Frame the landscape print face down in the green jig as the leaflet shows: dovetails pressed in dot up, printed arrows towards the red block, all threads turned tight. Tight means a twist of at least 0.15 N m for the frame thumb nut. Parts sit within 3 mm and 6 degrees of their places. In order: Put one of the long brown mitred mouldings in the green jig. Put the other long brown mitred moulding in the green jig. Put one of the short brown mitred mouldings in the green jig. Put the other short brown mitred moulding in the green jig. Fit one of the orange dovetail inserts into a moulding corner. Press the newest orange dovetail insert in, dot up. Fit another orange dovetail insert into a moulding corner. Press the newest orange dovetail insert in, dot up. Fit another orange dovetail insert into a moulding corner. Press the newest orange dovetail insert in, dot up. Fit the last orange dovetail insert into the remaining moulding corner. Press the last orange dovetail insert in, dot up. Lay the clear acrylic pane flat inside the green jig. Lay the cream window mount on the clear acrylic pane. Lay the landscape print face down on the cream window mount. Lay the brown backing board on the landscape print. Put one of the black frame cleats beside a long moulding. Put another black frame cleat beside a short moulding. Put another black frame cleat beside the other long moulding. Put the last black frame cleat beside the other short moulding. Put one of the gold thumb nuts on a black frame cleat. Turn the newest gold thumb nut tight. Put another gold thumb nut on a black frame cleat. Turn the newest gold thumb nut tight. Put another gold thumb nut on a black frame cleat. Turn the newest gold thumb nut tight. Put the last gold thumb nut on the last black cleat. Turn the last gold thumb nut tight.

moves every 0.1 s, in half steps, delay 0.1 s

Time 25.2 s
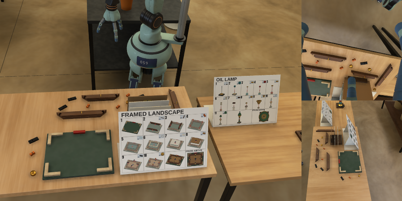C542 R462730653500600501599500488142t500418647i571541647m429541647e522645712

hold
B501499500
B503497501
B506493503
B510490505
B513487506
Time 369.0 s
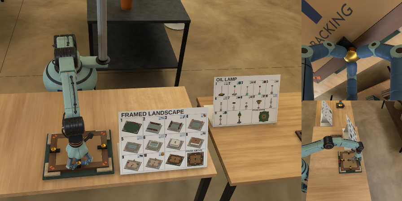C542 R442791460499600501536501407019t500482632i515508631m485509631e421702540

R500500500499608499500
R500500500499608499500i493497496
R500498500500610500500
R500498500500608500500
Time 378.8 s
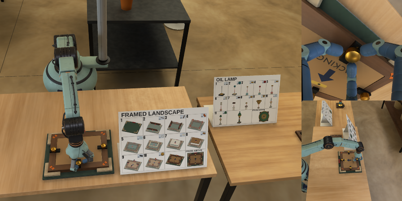C542 R442790460499600501405500469031t500476632i520512633m480512633e421701540

R498458513t500484513i518510514m483510514
R496458527t500484513m487508511
R494456540
R491454548i501501501
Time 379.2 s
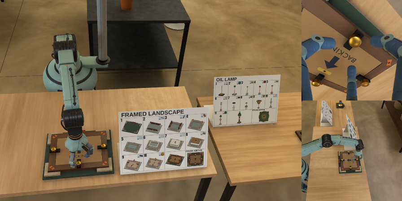C542 R441781463500600500405500469069t500459644i538522646m462522646e420694544

R491452554
R491450556
R490452555
R491454551
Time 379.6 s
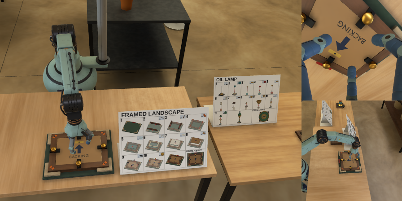C542 R440770475500600500405500469074t500455647i539522646m461523647e418678554

R493458544
R494466528
R496472516
R500484506
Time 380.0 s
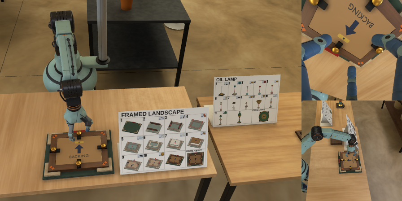C542 R438761484500600500405500469074t500455647i539523646m461523647e416669563

hold
hold
hold
hold
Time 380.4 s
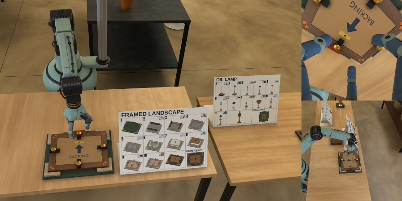C542 R438759485499600501405500469074t500455647i539523646m461523647e415668564

hold
hold
hold
hold
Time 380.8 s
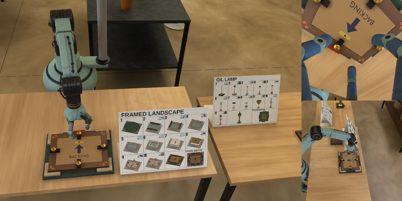C542 R438759485499600501405500469074t500455647i539523646m461523647e416668564

hold
hold
hold
hold
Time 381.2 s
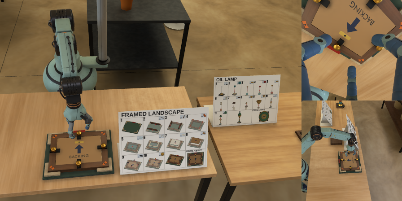C542 R438759485499600501405500469074t500455647i539523646m461523647e416668564

done
